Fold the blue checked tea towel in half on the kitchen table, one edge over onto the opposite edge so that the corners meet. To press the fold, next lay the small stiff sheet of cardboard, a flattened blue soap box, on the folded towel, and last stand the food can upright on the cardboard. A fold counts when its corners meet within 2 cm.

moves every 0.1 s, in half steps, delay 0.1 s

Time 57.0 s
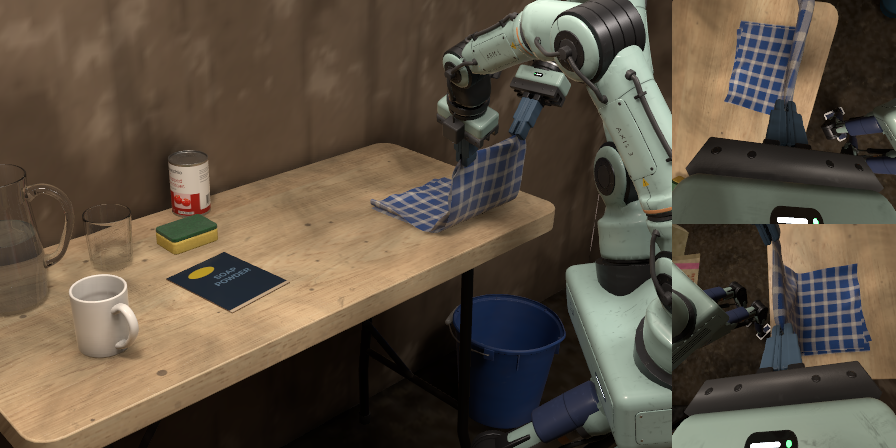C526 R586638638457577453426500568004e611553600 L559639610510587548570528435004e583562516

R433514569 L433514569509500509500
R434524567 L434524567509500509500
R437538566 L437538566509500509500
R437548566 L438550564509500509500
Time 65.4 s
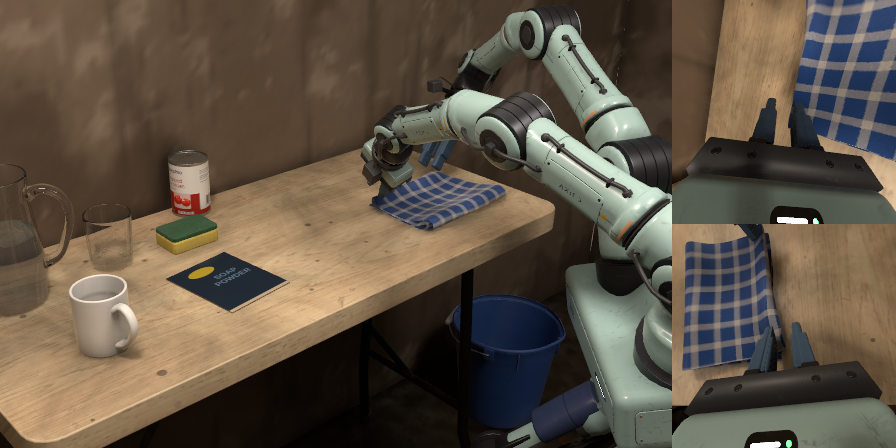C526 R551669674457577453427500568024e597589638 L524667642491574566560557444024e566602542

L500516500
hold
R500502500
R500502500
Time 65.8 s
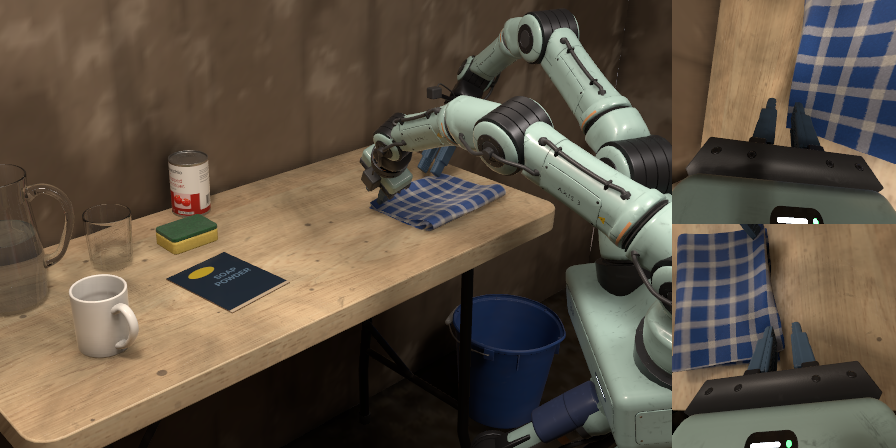C526 R551672674456577453427500568024e597591639 L524670642491574567560558444024e566603542

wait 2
R500494500500500500503 L500498500500500500517
R499484502 L501488498
R503456503 L502460495
R507426508500502500500 L500438485498498499500
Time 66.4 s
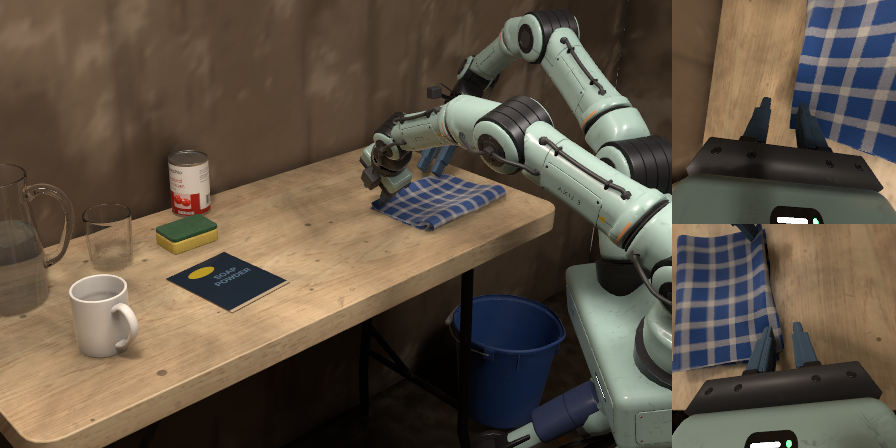C526 R551671674456577453427500568027e597591639 L523669642490574567560558445041e566603541

R516396507498508504500 L480430467498494504500
R523380506498516508500 L456448442497490507500
R530380516495532515500 L428466412495484511500
R532390530494546522500 L409468392494480513500
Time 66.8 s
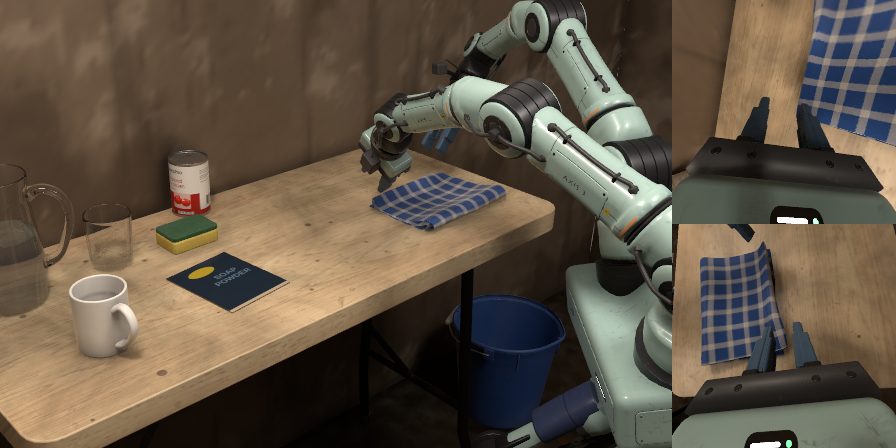C526 R553657675454576454429499571027e600584635 L521660637488574566560558445041e566595538

R535402544493558525500 L397466378493476515500
R534412551492560527500 L395466375493476515500
R532422550493556525500 L394466372493476515500
R528436544494548523500 L394466372493476515500
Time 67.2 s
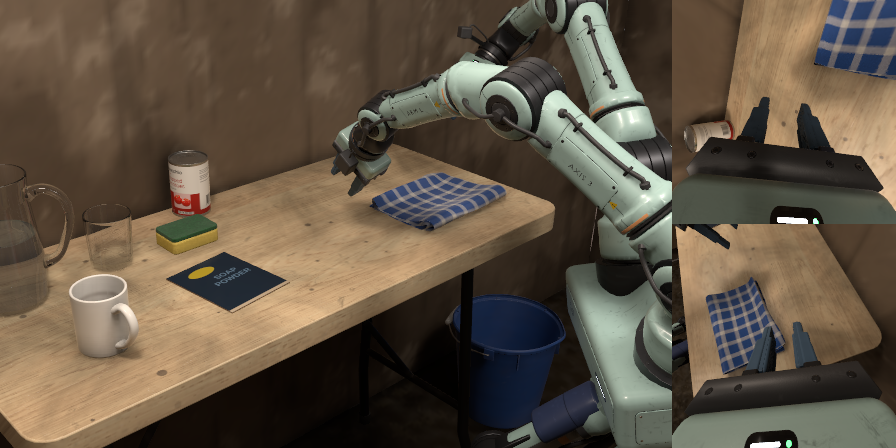C526 R559639681433567469453494588027e606574630 L505654619474575561562561451041e565585528

R519456531497532516500 L394464372495476515500
R510478516498518508500 L394464372494476517500
L392466371494476517500
L392470371493474516500
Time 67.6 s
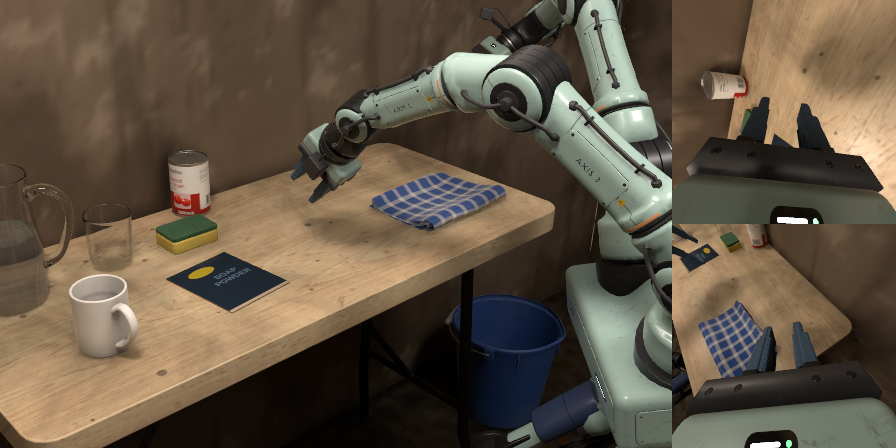C526 R563630687421559483474493596027e609570627 L488648597459573554563566458041e563579518

L390484375493474516500
L386500380493472516500
L387538400493472516500
L394570423493474516500
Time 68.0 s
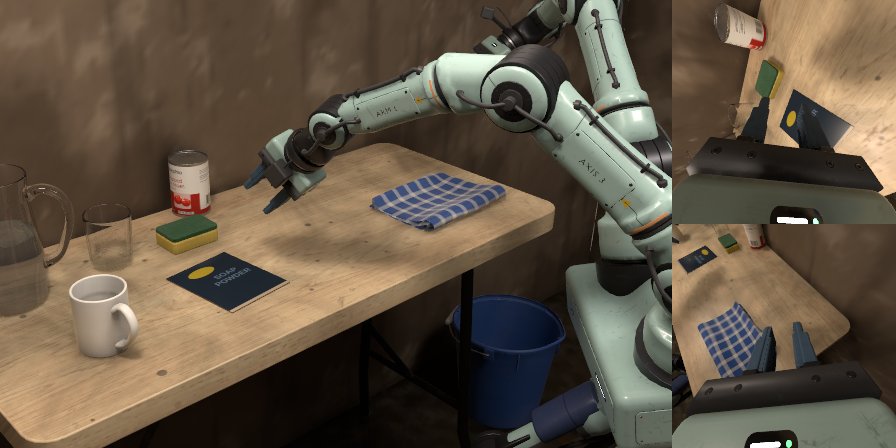C526 R563630687421559484475493597027e609570626 L467645574444571543562571465041e559580512

L421588457493480515500
L447582482497486512500
L474556499499492506500
hold
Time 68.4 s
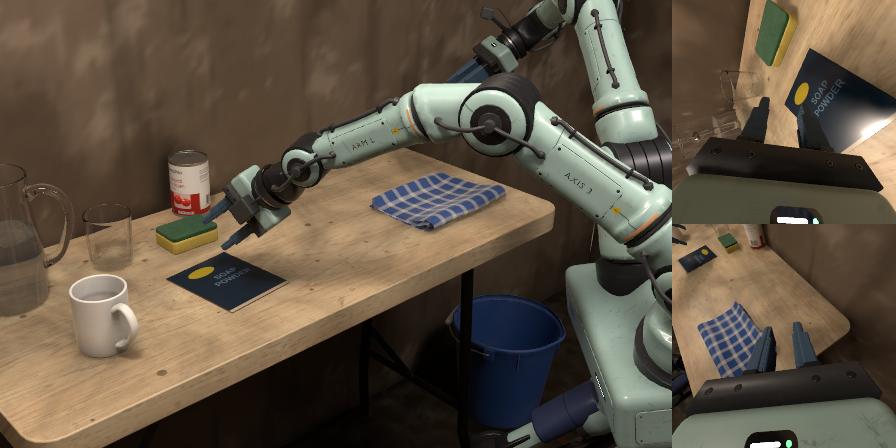C526 R563630687421559484475493597027e609570626 L454657566435568534560574469041e555588516

hold
hold
hold
hold
L499526502
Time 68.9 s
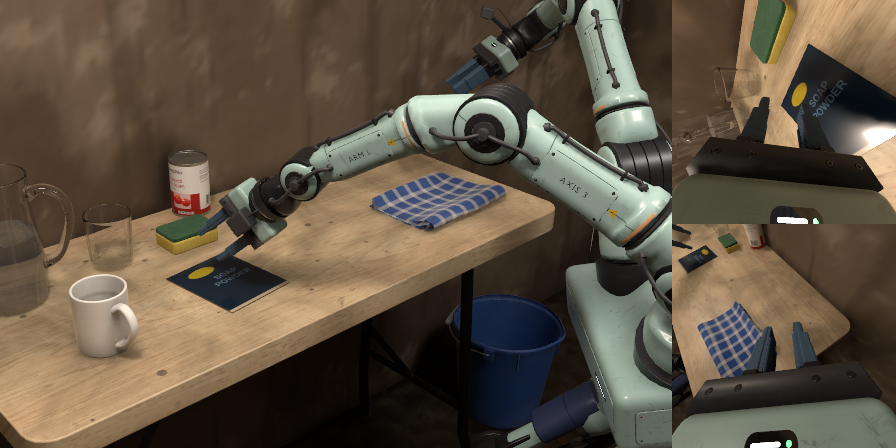C526 R563630687421559484475493597027e609570626 L453660567433567533560574471041e554591518

L499550502
L500566500
L503556499
L512536488
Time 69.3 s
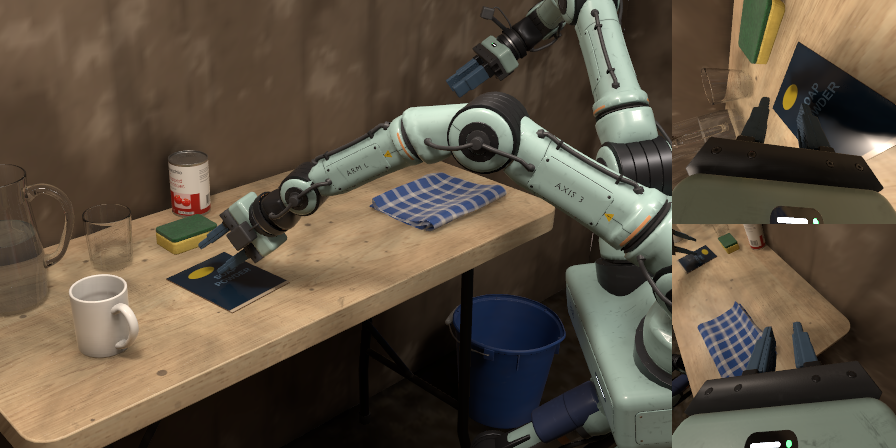C526 R563630687421559484475493597027e609570626 L453668567433567533560574471041e553594518

L525516474501502503500
L543508454499504502500
L559508439500508500500
L567508430500508500500
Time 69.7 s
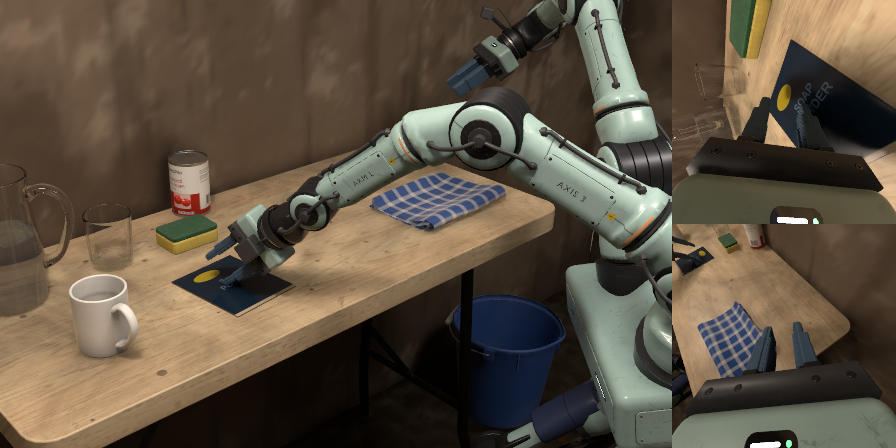C526 R563630687421559484475493597027e609570626 L457670563432565534558576470040e553592516

L571508427502510501500
L574508426502508501500
L572508425500510500500e512456420
L571508427500508500500e516462426
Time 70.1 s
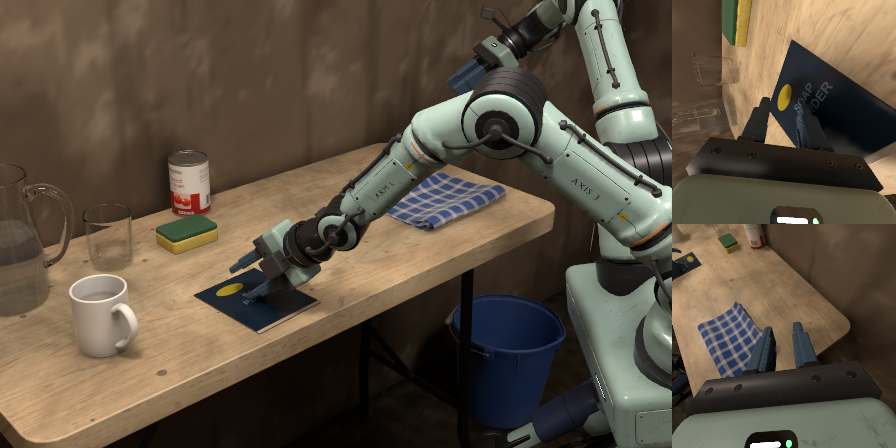C526 R563630687421559484475493597027e609570626 L468670551433563538555577469040e554582502

L569508430500508500500e516468431
L560508442500508500500
L548506452
L529492469
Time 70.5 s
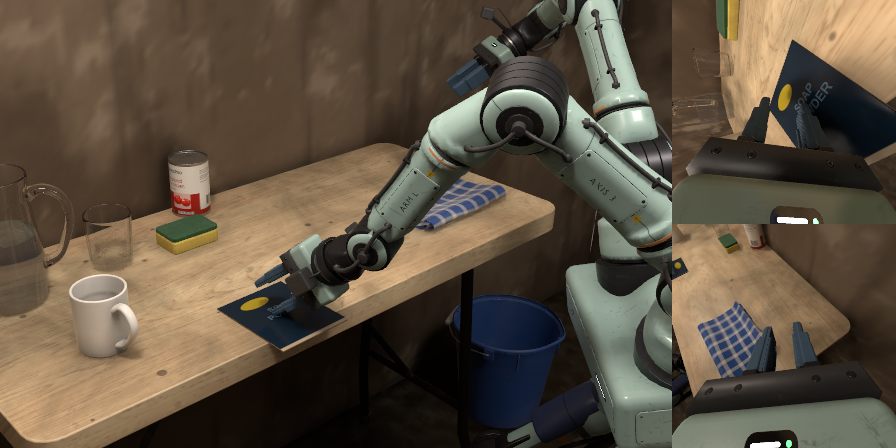C526 R563630687421559484475493597027e609570626 L479670539434562542552579466040e557575488

L515476482
L505474494
hold
hold
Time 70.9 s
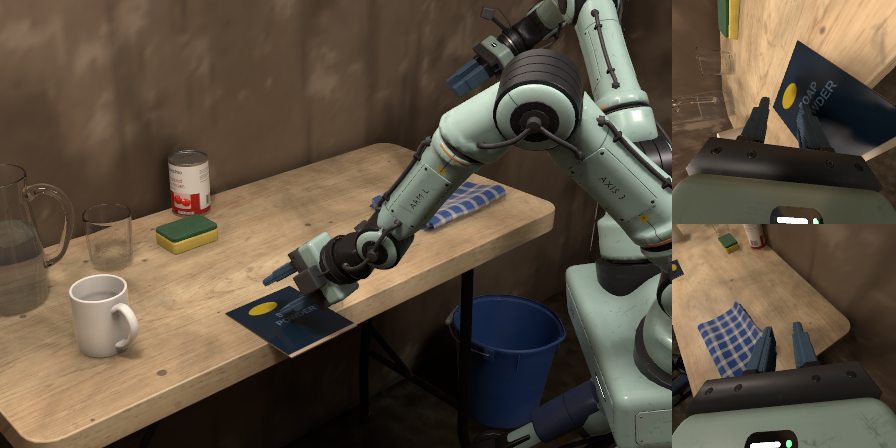C526 R563630687421559484475493597027e609570626 L481667537435563542553578466041e559573485

hold
L518498480503506503500
L541496459505514504500
L561494438506520507500
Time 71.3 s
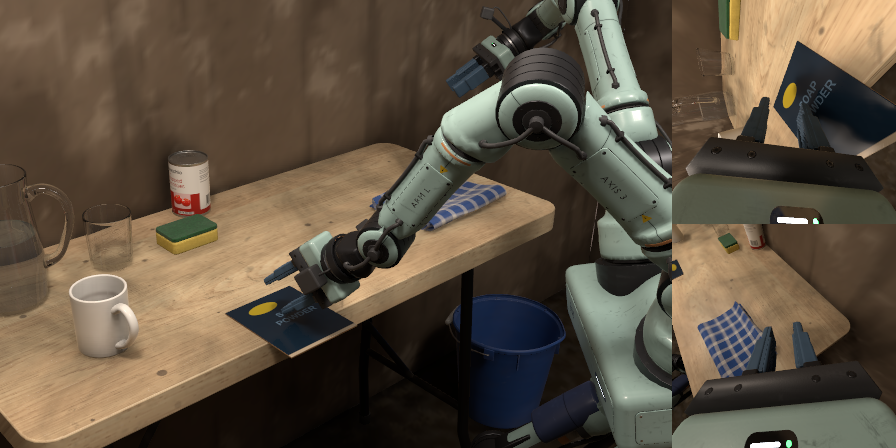C526 R563630687421559484475493597027e609570626 L483666536435562543552578465041e560572485

L572492429507524508500
L575498427507526508500
L574506430507526508500e529498418
L554532450506524507500e502516448
